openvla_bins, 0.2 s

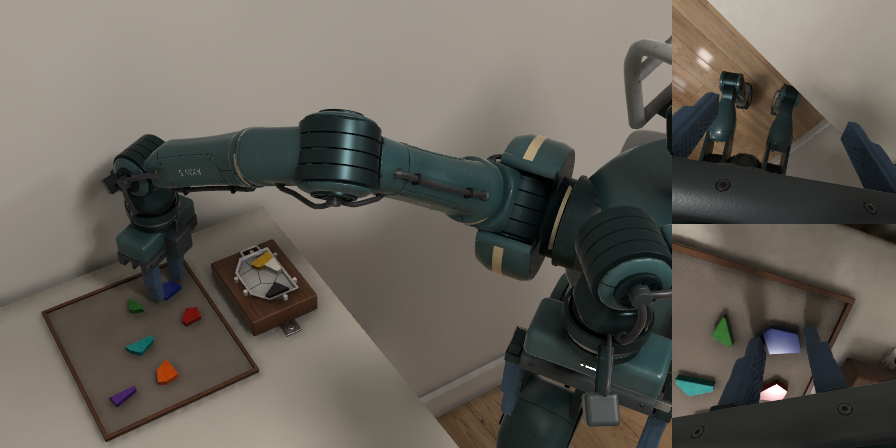R -235 80 1320, 0 73 68, 49 -60 64, 35. L 213 178 850, 0 73 68, -89 -31 32, 110. Base. Camera 984, 0 -73 -68

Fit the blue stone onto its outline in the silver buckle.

128 130 129 128 128 128 82 128 128 128 128 128 128 255 128 128 128
